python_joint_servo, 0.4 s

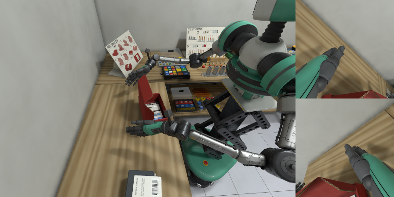R joints 31 30 -14 84 78 -53 50, 617 -154 168, 9 96 -25, 92 -18 -35, 29, tips 56 104 74, 27 143 97, 4 153 102, -17 145 97, -40 123 86. L joints 36 50 -40 99 60 -26 93, 606 138 169, 30 -92 -25, -87 -38 33, 29, tips 55 -104 74, 27 -143 97, 5 -153 102, -17 -146 97, -40 -123 85. Torso joints 281. Base. Camera 611 577 713, -5 -72 -69, -100 7 -1
right.servo_j([0.549, 0.527, -0.243, 1.464, 1.369, -0.925, 0.880])
right.gripper.move(0.029)
right.move_thumb(0.056, 0.104, 0.074)
right.move_index(0.027, 0.143, 0.097)
right.move_middle(0.004, 0.153, 0.102)
right.move_ring(-0.017, 0.145, 0.097)
right.move_little(-0.040, 0.123, 0.086)
left.servo_j([0.620, 0.866, -0.698, 1.721, 1.048, -0.459, 1.620])
left.gripper.move(0.029)
left.move_thumb(0.055, -0.104, 0.074)
left.move_index(0.027, -0.143, 0.097)
left.move_middle(0.005, -0.153, 0.102)
left.move_ring(-0.017, -0.146, 0.097)
left.move_little(-0.040, -0.123, 0.085)
torso.move(0.281)
base.move(0.000, 0.000, 0.000)

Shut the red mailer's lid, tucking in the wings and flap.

right.servo_j([0.570, 0.493, -0.291, 1.485, 1.296, -0.910, 0.967])
right.move_index(0.026, 0.143, 0.097)
right.move_middle(0.005, 0.153, 0.102)
right.move_ring(-0.017, 0.144, 0.097)
right.move_little(-0.040, 0.122, 0.086)
left.servo_j([0.560, 0.768, -0.640, 1.809, 0.760, -0.595, 1.863])
left.gripper.move(0.030)
left.move_ring(-0.017, -0.147, 0.096)
left.move_little(-0.040, -0.123, 0.084)
